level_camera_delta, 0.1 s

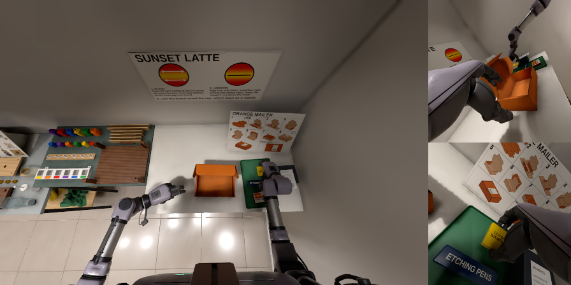R 290 894 163, 0 100 0, -4 0 100, 53, tips 14 13 124, 24 81 126, 5 81 125, -11 40 59, -27 38 54. L -192 813 30, 48 86 18, -76 51 -41, 70, tips 15 -4 125, 24 -89 126, 5 -89 126, -11 -40 66, -27 -38 60. Base. Camera 976, 0 93 36, 100 0 0

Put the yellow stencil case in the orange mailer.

R524485469500519501485t501518497i499490499m500491498r500501498l500501499 L500500500500500500499t500500500i500500500m500500500r500500500l500500499 B500500500
